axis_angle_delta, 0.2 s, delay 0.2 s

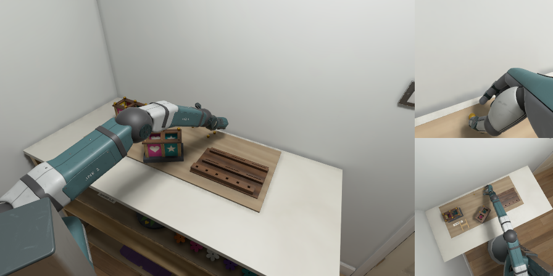R 414 -751 58, 55 -14 -82, -25 -97 -1, 15, tips 15 25 124, 15 68 125, 6 43 75. Base. Camera -340 -194 724, 65 -44 -62, -53 -85 4

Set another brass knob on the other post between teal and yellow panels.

position: -0.2 -0.2 -0.6; rotation: -0.90 -0.25 -0.36 0.3; gripper: 1.5; thumb: 0.0 0.0 -0.1; index: 0.0 -0.1 0.0; middle: 0.0 0.0 -0.1
base: 0.0 0.0 0.0
